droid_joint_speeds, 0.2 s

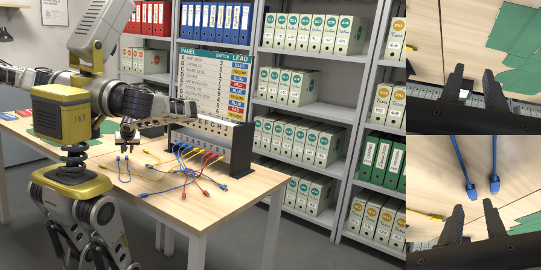R joints 76 4 -110 99 38 -56 71, 391 131 54, 40 41 -82, -71 70 0, 29. L joints 72 100 -80 129 75 -53 24, 379 379 185, 49 -9 -87, 18 98 0, 29. Torso joints 443. Base. Camera -805 -940 647, 84 46 -30, 50 -86 7

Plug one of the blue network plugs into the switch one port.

[-0.14, -0.12, -0.03, -0.31, -0.06, 0.13, -0.06, 0.74, 0.00, 0.00, 0.00, 0.00, 0.00, 0.00, 0.00, 0.74, 0.000, 0.000, 0.000, 0.00]
